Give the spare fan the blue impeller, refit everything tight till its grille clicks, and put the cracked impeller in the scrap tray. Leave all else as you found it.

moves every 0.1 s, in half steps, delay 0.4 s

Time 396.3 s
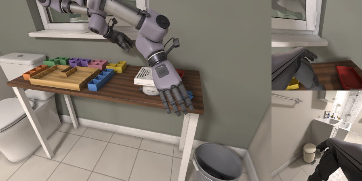C530 R535568359543590503506500400096t515488623i526605624m505606625r484606622l460602603e450473371 L489556477563577488481500402096t515512623i526395624m505394625r484394622l460398603e384489490

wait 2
Lr501511501l500502501
Lr504542494l505524507
Lr505562467l511553495
Lr503549448l512559467
Lr501520459l507536454
Lr500503481l501508467
Lr500501493l499498486
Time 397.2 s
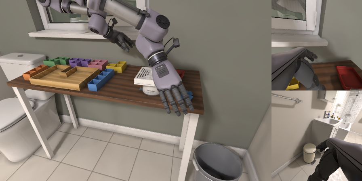C530 R535568359543590503506500400096t515488623i526605624m505606625r484606622l460602603e450473371 L489556477563577488481500402096t515512623i526395624m505394625r487426619l464415609e384489490

Lr500500495l500499494
B504497497
B514490488
B526480477
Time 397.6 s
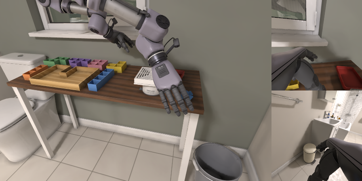C530 R535568359543590503506500400096t515488623i526605624m505606625r484606622l460602603e450473371 L489556477563577488481500402096t515512623i526395624m505394625r489461570l473462563e384489490

B537471467
B544465462
B545465461
B541468465
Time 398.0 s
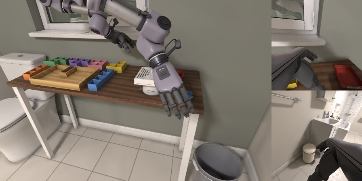C530 R536568350543590501503500400096t515488623i526605624m505606625r484606622l460602603e452473364 L494556469563577486478500403096t515512623i526395624m505394625r489460566l473462560e390488485

B531476472
B518486483
hold
hold
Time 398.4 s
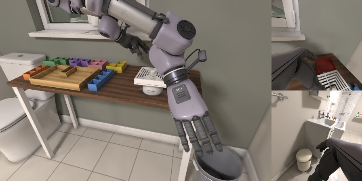C530 R541568315544590496492500400096t515488623i526605624m505606625r484606622l460602603e459473339 L512556438561576479467500406096t515512623i526395624m505394625r489460566l473462560e410489466

hold
hold
hold
hold
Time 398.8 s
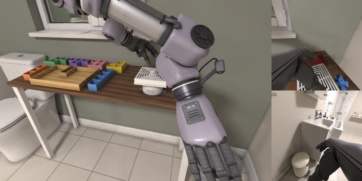C530 R541568306543590495489500401096t515488623i526605624m505606625r484606622l460602603e460473332 L516556430560577477464500407096t515512623i526395624m505394625r489460566l473462560e415489460

hold
L504498502501502498500
L515490505502506492500
L531476509507514481500
L549460508509526471500
L560446505513538464500
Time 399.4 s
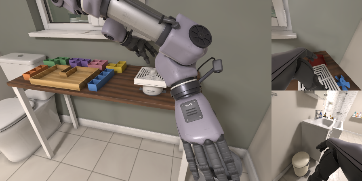C530 R541568307543590495489500401096t515488623i526605624m505606625r484606622l460602603e460473333 L516556430560576477464500407096t515512623i526395624m505394625r489460566l473462560e415488461

L565434498516550459500
L559430484516560459500
L546432469519572460500
L530438457525582467500
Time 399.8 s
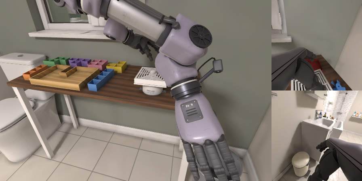C530 R541568306543590495489500401096t515488623i526605624m505606625r484606622l460602603e460473333 L524550431568568472452511413096t515512623i526395624m505394625r489460566l473462560e418487467

L507456452529588476500
L484480459535588488500
L466504470543588499500e546462562
L458520491548582506500e546460558
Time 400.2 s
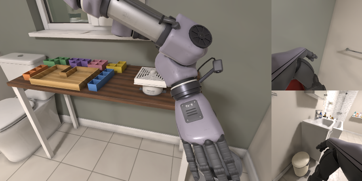C530 R541568307543590495489500401096t515488623i526605624m505606625r484606622l460602603e460473333 L534537427568555452429535439096t515512623i526395624m505394625r489460566l473462560e423484476

L455532514552570512500
L458536535553558514500
L466534548552546516500
L475528552547536514500
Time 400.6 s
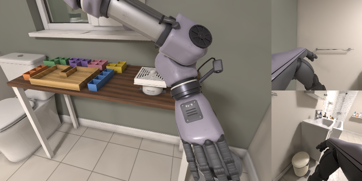C530 R541568307543590495489500401096t515488623i526605624m505606625r484606622l460602603e460472333 L530533418530567433414550511096t515512623i526395624m505394625r489460566l473462560e434475493

L485522549539524510500
L492514540530516508500
L496508522515508505500
hold
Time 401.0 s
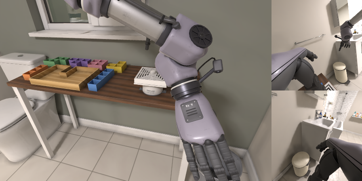C530 R541568307543590495489500401096t515488623i526605624m505606625r484606622l460602603e460472333 L521541426499590457424527559096t515512623i526395624m505394625r489460566l473462560e443468502

hold
hold
L500502500t500497501i500503501m500504500
L498504499t500493501i499507501m500507500
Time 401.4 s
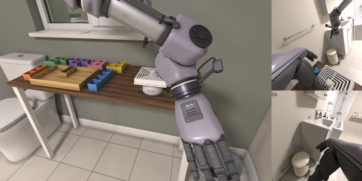C530 R541568307543590495489500401096t515488623i526605624m505606625r484606622l460602603e460472333 L519544434491596474430512570096t515512623i526395624m505394625r489460566l473462560e445465504

L499506497503500499500t500490501i499510501m500510500
L499508497503498499500t500490500i499510500m500510500
L501508498t500490500i499509500m500511500
L501510498503498499500t500490500i499509500m500511500
